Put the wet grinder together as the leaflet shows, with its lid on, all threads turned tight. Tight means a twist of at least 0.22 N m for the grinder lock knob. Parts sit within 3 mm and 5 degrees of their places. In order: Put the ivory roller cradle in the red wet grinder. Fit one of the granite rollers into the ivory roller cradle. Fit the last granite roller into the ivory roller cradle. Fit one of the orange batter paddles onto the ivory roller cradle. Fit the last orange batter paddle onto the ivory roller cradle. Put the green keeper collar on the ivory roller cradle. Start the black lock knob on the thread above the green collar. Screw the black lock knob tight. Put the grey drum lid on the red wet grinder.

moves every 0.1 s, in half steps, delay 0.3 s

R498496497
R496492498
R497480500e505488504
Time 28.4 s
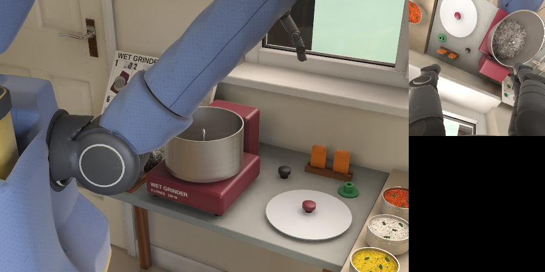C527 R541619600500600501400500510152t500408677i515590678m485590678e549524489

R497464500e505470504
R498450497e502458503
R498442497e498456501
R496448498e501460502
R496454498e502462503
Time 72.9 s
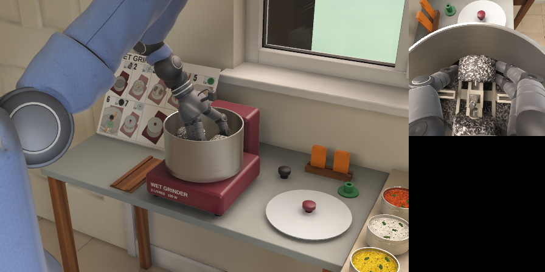C527 R507681583551584482453510412072t500452676i515547678m485547678e502523542

R499496498t500525495i500480497m500481497
Rt500510499i500492499m500493499
R498496497t500499500i500501500m500501500
Rt500498500i500502500m500502500
Rt500497500i500503500m500503500
Rt500497500i500504500m500504500
Rt500494500i500505500m500506500
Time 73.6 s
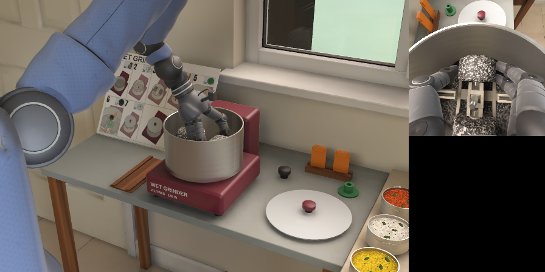C527 R507681583551584482453510412074t500451677i515548678m485548678e502523542

Rt500495500m500504500
Rt500497500
hold
hold
hold
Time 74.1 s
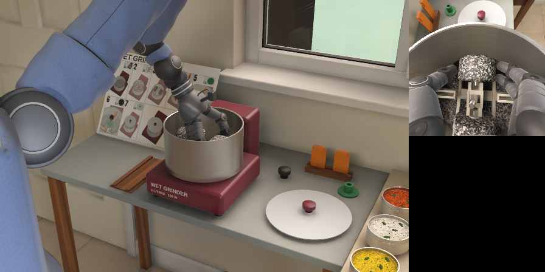C527 R507681583551584482453510412087t500445677i515554678m485554678e502523542

R500468497501500502500t500508500i500493500m500493500
R500438497503500505500t500512500i500488500m500488500e509462454
R503422498507498510500t500512500i500488500m500488500e507442431
R508424497508498514500t500512500i500488500m500503500e516448420
R512426499509498516500t500503500i500497500m500497500e530460412
R524430503509498516500t500502500i500498500m500497500
R533432506509498516500t500505500i500494500m500488500
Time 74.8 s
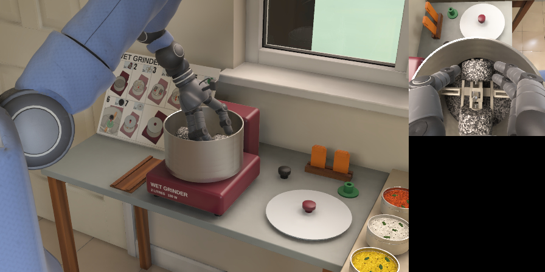C527 R508671583548586485453511412068t500454677i515545678m485545678e503515533

R543438506510498517500t500507499i500494499m500496499
R565454512511496519500t500519496i500485497m500489498
R588474516512496521500t500501500i500499500m500499500
R602500518514496522500t500508499i500493499m500491499
R602522518515496524500t500492502i500505501m500499501e565550446
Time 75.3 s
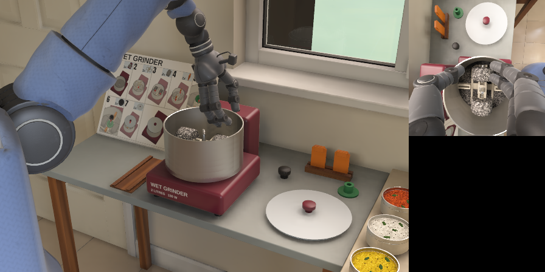C527 R515653585534594494453511412052t500463677i515536678m485539678e512506506

R602540518515496524500t500495501
R596548517515496524500m500502501
R592558515515496524500
R590562516515496524500
R588564516514496522500
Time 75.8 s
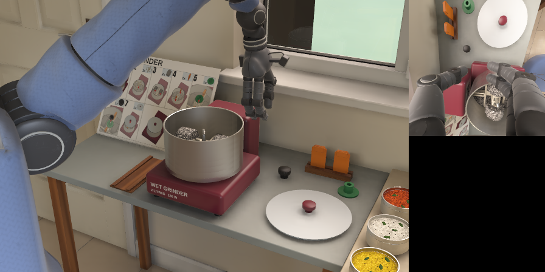C527 R541655590513599506454511412043t500467676i515532678m485533678e528515487

R585568515515496521500
R578566513515496521500
R573562512514498522500
R559552510510498517500
R542540507508498511500
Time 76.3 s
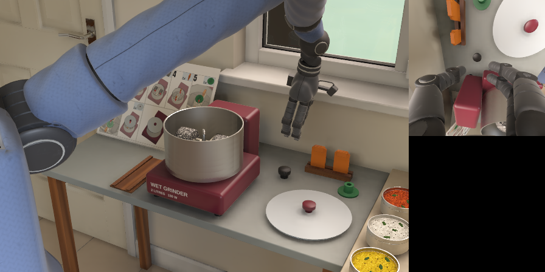C527 R565673595489598518455512411046t500465676i515534678m485534678e543535483

R521520502506500505500
hold
hold
hold
R507510517500502500500
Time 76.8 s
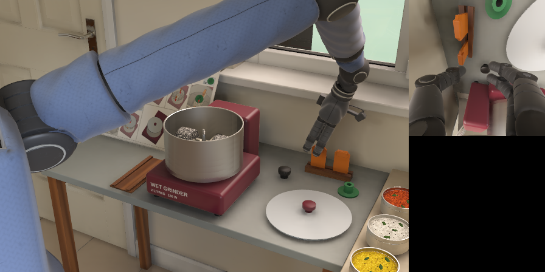C527 R579686598474593526455512411047t500465676i515534678m485534678e550550485

R516524533
R518530539499502498500
R517526534
R508526519
R502524503
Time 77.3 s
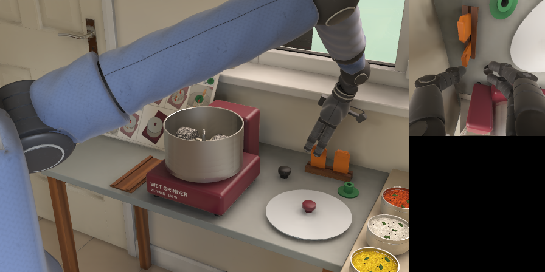C527 R580688602475593526455512412047t500465676i515534678m485534678e551554488

R499514498
hold
R498498497
Rt500504500i500496500m500495500
Rt500505500
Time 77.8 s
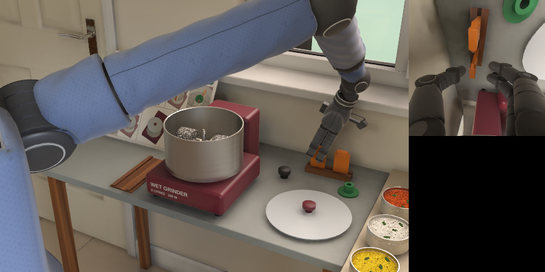C527 R583696607475593526454512412047t500465676i515534678m485534678e551560495

Ri500496500m500495500
Rt500505500i500496500m500495500
Rt500505500i500496500m500495500
Rt500505500i500496500m500495500
Rt500505500i500496500m500495500
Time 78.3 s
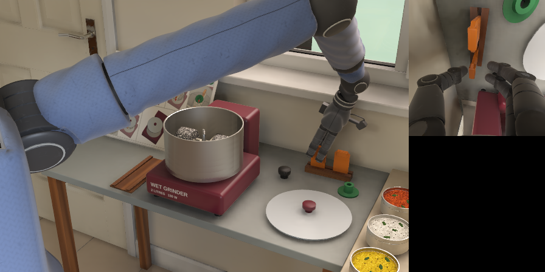C527 R583696607476593526454513412038t500469676i515531678m485529678e551560494

Rt500505500i500496500m500495500
Rt500504500i500496500m500495500
Rt500504500i500496500m500495500
Rt500504500i500496500m500495500
Rt500504500i500496500m500495500
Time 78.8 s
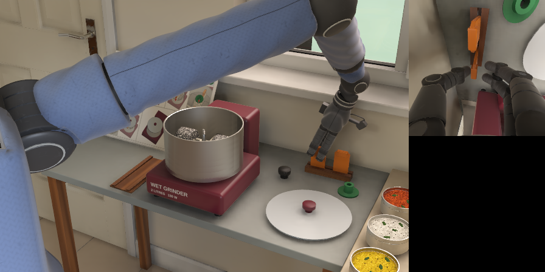C527 R583696607476593526454513412024t500477676i515525678m485522678e551560494

Rt500505500i500496500m500494500
Rt500505500i500496500m500494500
Rt500499500i500496500m500499499
Ri500496500m500500499
Ri500496500
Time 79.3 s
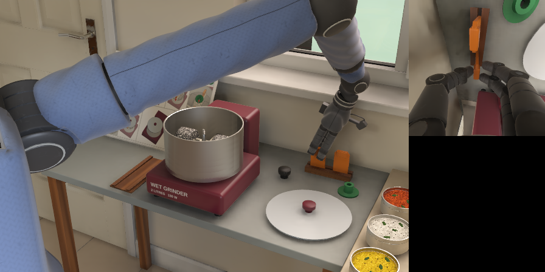C527 R583696607476593526454513412012t500482677i515519678m485515679e551560494

R499496498i500496500
Rt500505498i500499499m500497499
Rt500511496i500495498m500493498
Rt500516494i500491496m500489496
Rt500515494i500489496m500489496
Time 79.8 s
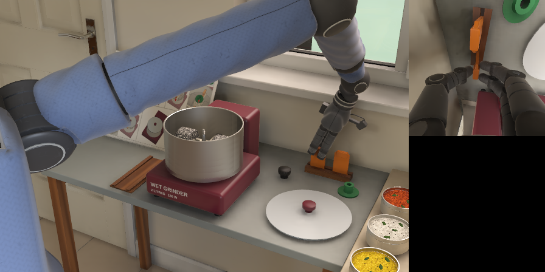C527 R583696606476593526454513412011t500480677i515515678m485515678e551560494

Rm500488495
Ri500488495
hold
hold
R497472492500498500500
R490448483500494500500
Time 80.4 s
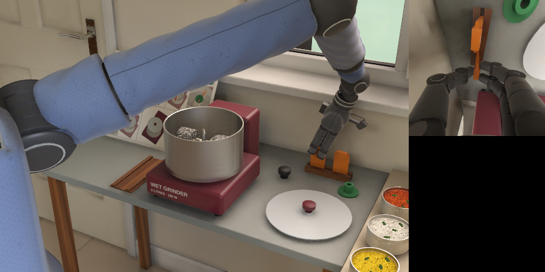C527 R583696607476593526454513412007t500484676i515515678m485513678e551560494

R474436457500484500500
R459438436498474501500
R450436427498470501500
R447436430497468502500e480444475
R443434435497468502500e476444480
